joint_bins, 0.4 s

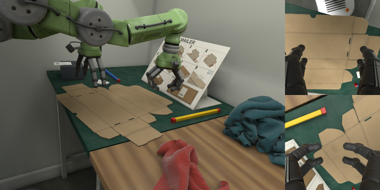R joints 24 -9 70 40 134 130 -26, 476 -370 92, -3 4 -100, -71 71 5, 46, tips 18 -31 131, 18 31 131, -18 31 131, -18 -31 131. L joints -50 -13 58 67 58 -146 3, 339 -109 104, 0 0 -100, 26 97 1, 126, tips 18 74 147, 18 -74 147, -18 -74 147, -18 74 147. Torso joints 748. Base. Camera -220 -686 371, 80 47 -38, 54 -84 9

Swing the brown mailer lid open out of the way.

128 126 130 129 128 129 127 92 128 128 128 128 128 128 128 128 128 128 128 128 127 127 129 129 128 128 129 255 128 128 128 128 128 128 128 128 128 128 128 128 128 128 128 128
